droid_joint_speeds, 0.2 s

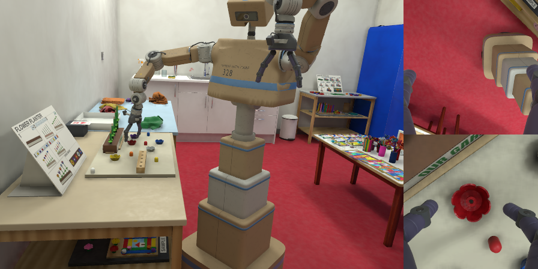R joints 76 57 -116 81 -53 -14 -79, 354 -514 58, 5 -20 -98, -97 -24 0, 77, tips 0 -47 146, 0 47 147. L joints 145 26 -145 75 -84 51 -152, 416 380 475, 0 0 -100, 0 -100 0, 126, tips 0 75 146, 0 -74 147. Torso joints 588. Base. Camera 1336 860 562, -73 -63 -27, -67 74 5

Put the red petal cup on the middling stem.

[-0.07, -0.03, -0.01, -0.05, 0.07, 0.00, -0.02, 0.57, 0.000, 0.061, -0.001, 0.000, -0.057, 0.000, 0.00, 0.00, 0.00, 0.00, 0.00, 0.00, 0.00, 0.00, 0.000, 0.000, 0.000, 0.000, 0.000, 0.000, 0.000, 0.000, 0.000, 0.00]
